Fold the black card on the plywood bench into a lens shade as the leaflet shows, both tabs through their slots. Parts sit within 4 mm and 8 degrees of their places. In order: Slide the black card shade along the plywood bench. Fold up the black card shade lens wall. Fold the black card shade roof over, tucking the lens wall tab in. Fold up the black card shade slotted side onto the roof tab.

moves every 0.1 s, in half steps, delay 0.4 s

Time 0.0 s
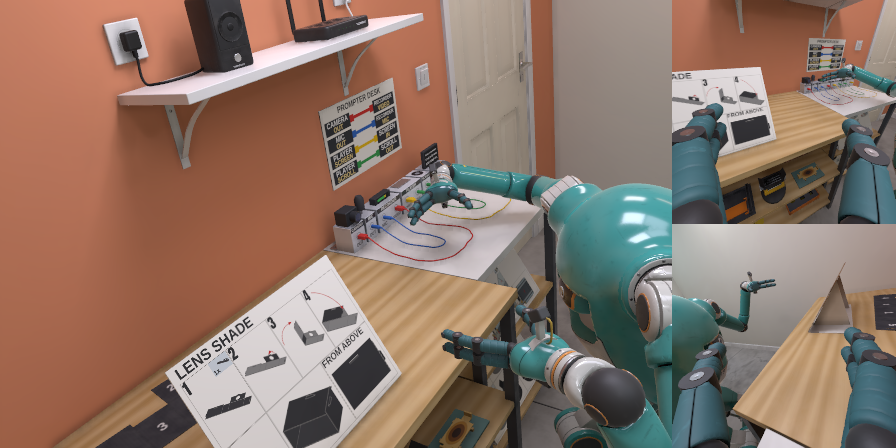C524 R545650592481507402403516520126t500425646i512574647m488574647e626672653 L542637446453507588588507546126t500575645i512426647m488426647e602701394

hold
R500496500e494512496 L500496500
R502484500e484528488 L502484500e498486502
R502470500e476528482 L502468500500500502500e498472502
R500456500500500502500e470516480 L502456500e498460502
R500446500e468502480 L502446500e496450498
R502446500e472490484 L502446500e496448500
R502450500500500500500e478482486 L500450500500500502500e498452502
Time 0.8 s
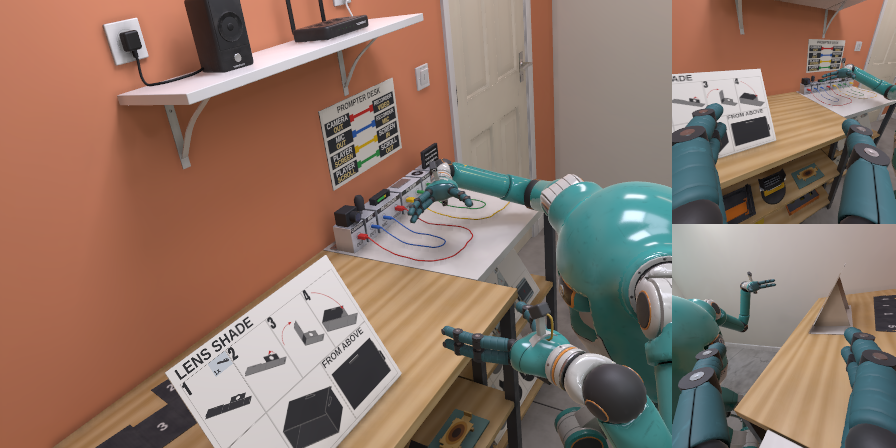C524 R545647592481507402403516520126t500425646i512574647m488574647e623677651 L542633446453507588588508546126t500575645i512426647m488426647e602697394

R500456500e482480486 L500456500e502456504
R500460500500500502500e488478486 L502460500e506458506
R500456500e488472486 L502456500e506454506
R502454500e486470486 L502454502e506452506
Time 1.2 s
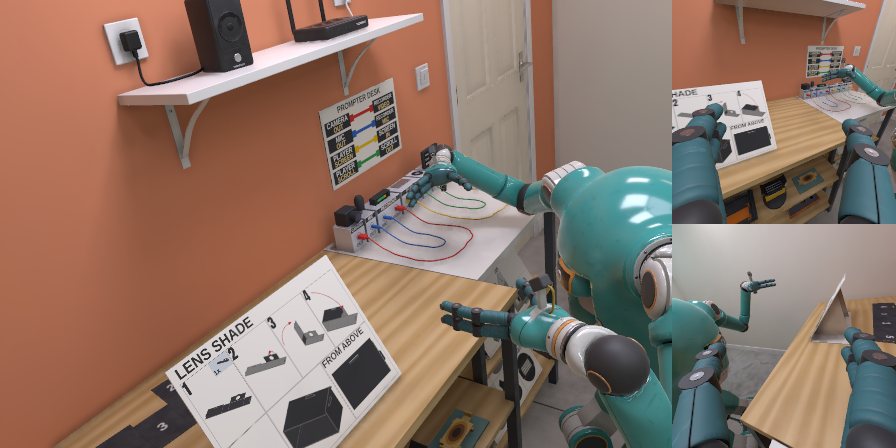C524 R546635592481507402403515520126t500425646i512574647m488574647e617675647 L543622446453507588588509546126t500575645i512426647m488426647e601686394

R502458500e490470484 L502458502e508454506
R500460500e490470484 L500460500e510454508
R500462500e490468482 L500462500e512454508
R498466498e492470482 L498468500e516456508
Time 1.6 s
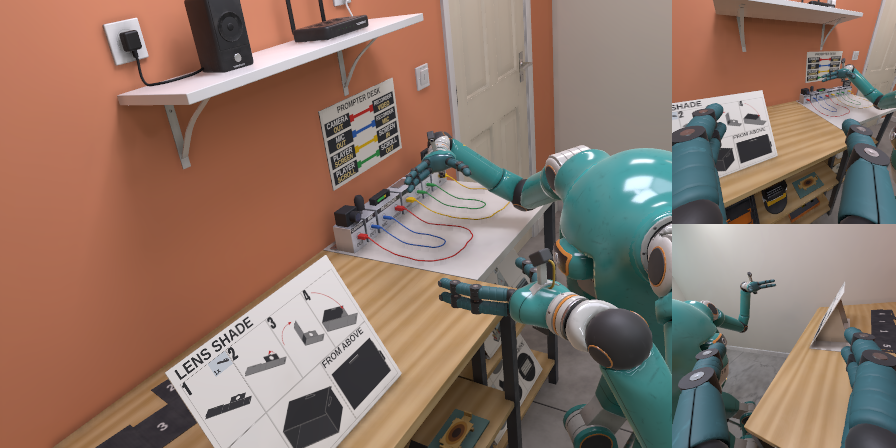C524 R546625592481507402403514520126t500425646i512574647m488574647e614669644 L543612446453506588588509546126t500575645i512426647m488426647e602676395

R496478498500500498500e496474480 L496478500500500498500e520462510
R496492500500500496500e496484480 L494494500e520474510
R496504500e496496486 L494506500500500496500e514490504
Re498502496
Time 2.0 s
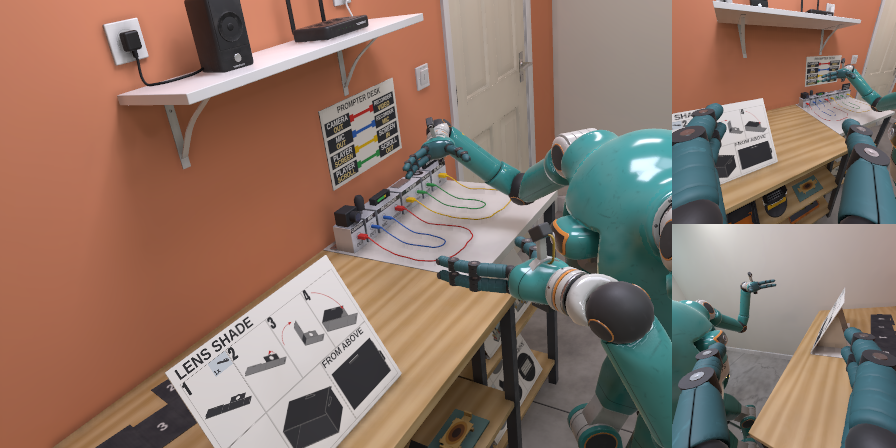C524 R546617592481507402403514520126t500425646i512574647m488574647e611663640 L543604446453506588588509546126t500575645i512426647m488426647e604667396

R500500500
R502494500502500500500
hold
R500498500500500500500 B501501501
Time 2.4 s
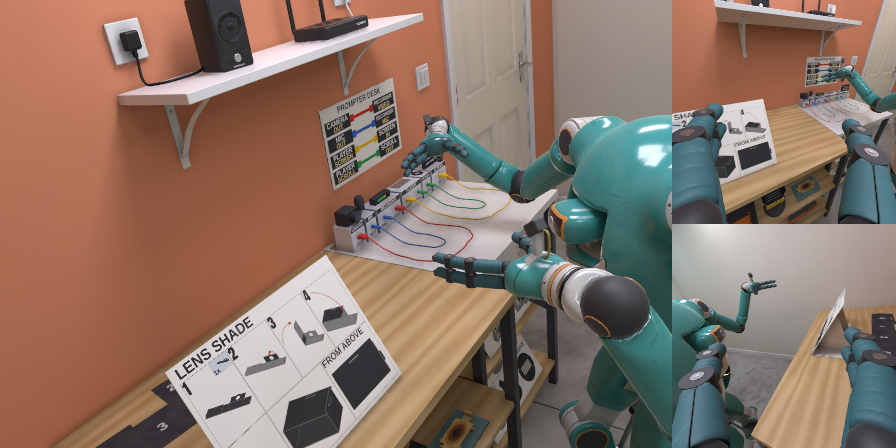C524 R545617592481507402403517520126t500425646i512574647m488574647e611661637 L542604446454507588589507546126t500575645i512426647m488426647e607664398

B504505502
B508510505
B512516507
B516521510
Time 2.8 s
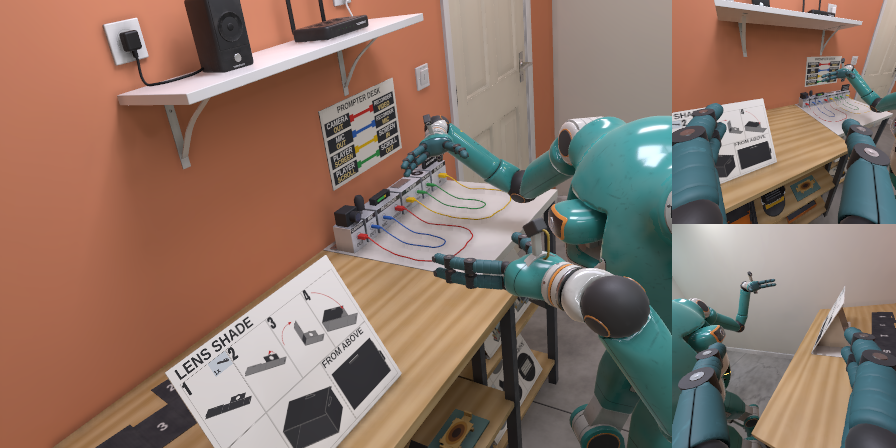C524 R545616592481507402403517520126t500425646i512574647m488574647e611661637 L542603446453507588588507546126t500575645i512426647m488426647e607664398

B519526512
B522529514
B525532515
B526534517
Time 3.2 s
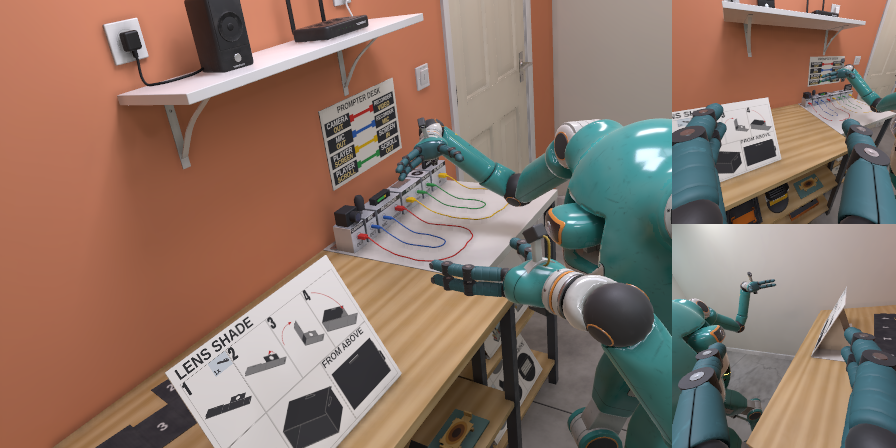C524 R539616584483507402403517518126t500425646i512574647m488574647e604661630 L539603437451507587587507548126t500575645i512426647m488426647e605664390

B527536517
B527537517
B527536517
B526534517
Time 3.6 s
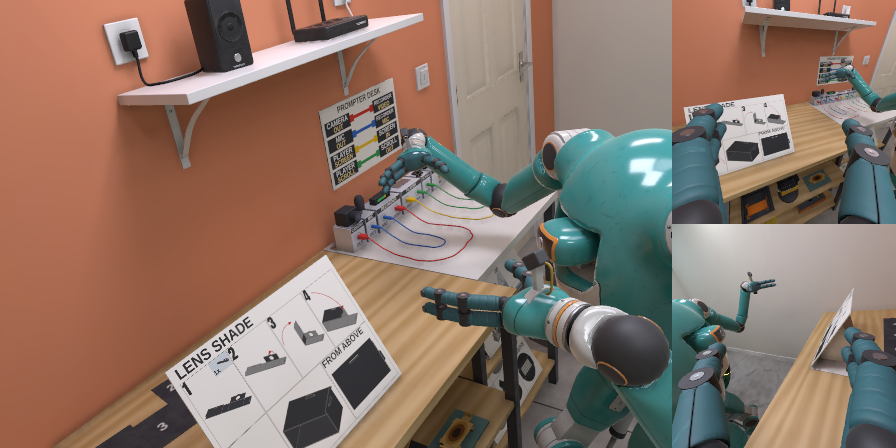C524 R526616565488507401402517513126t500425646i512574647m488574647e588661615 L532603419448507585585507552126t500575645i512426647m488426647e601664375

B524532516
B522529514
B519525512
B515520509
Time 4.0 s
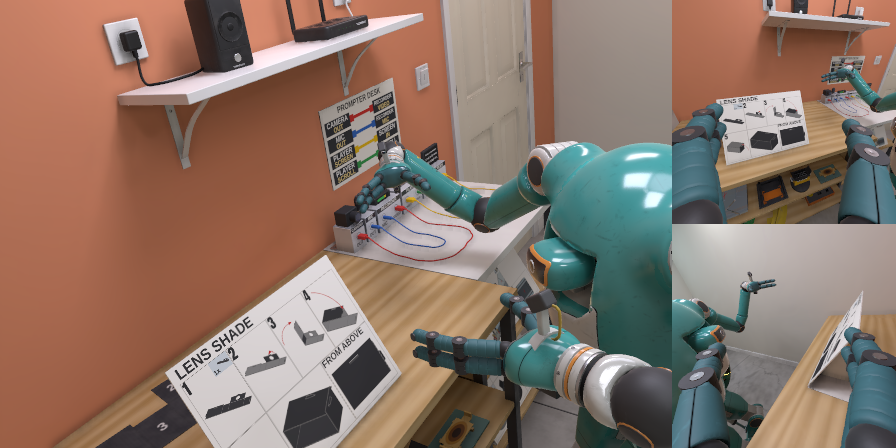C524 R512616543493507401402517508126t500425646i512574647m488574647e572661596 L527603397443507582582507556126t500575645i512426647m488426647e597664357

B511515507
B508509505
B504504502
hold
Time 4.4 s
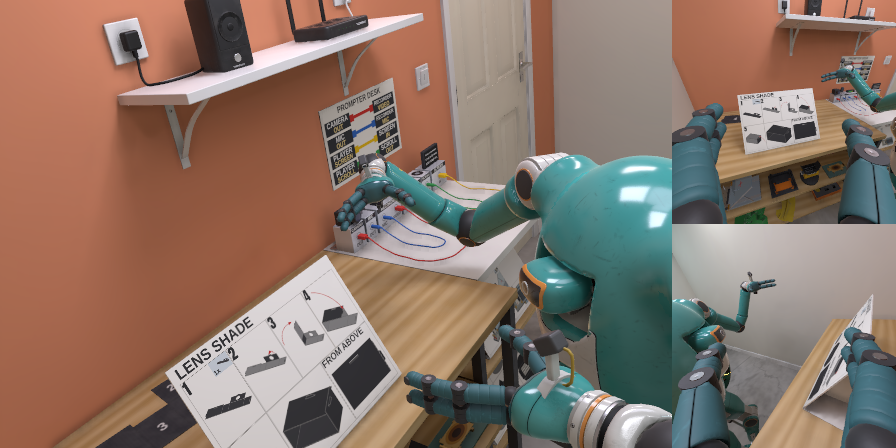C524 R503616526497507400402517504126t500425646i512574647m488574647e561661582 L523604381440507580580507559126t500575645i512426647m488426647e595664344

hold
hold
hold
hold
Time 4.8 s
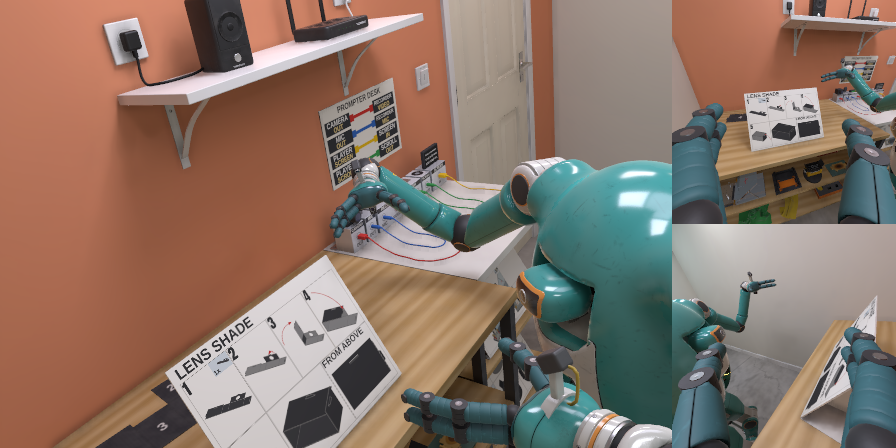C524 R501616523498507400401517504126t500425646i512574647m488574647e559661578 L522603378440507579580507560126t500575645i512426647m488426647e595664341

E494503
E472513
E440529
E406545
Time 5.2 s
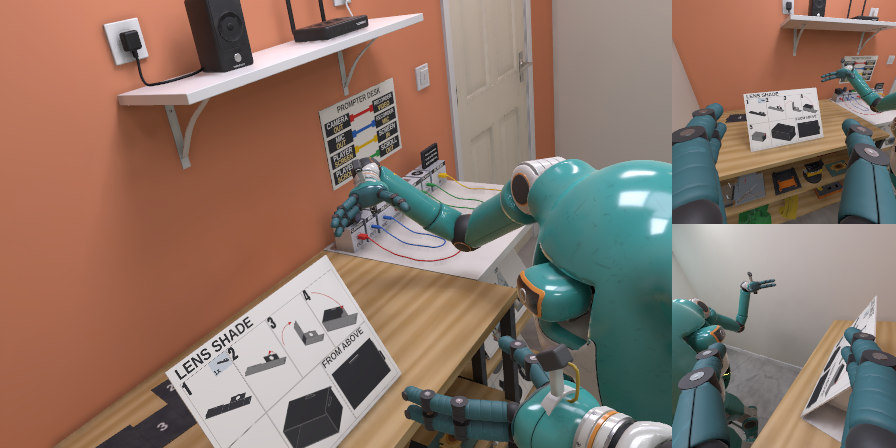C524 R501616523498507400401517504126t500425646i512574647m488574647e559661579 L522603378440507579580507560126t500575645i512426647m488426647e595664341

E382557
E371562
E377559
E399549
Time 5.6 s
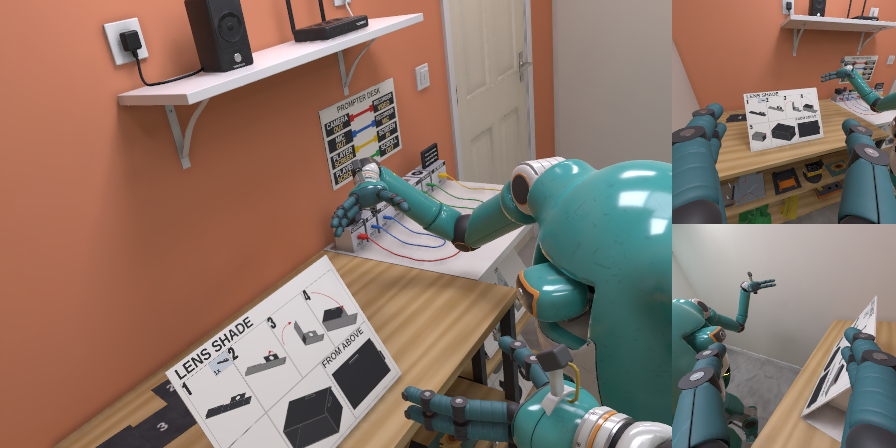C524 R501616523498507400401517504126t500425646i512574647m488574647e559661579 L522603378440507579580507560126t500575645i512426647m488426647e595664341

E433533
hold
hold
hold
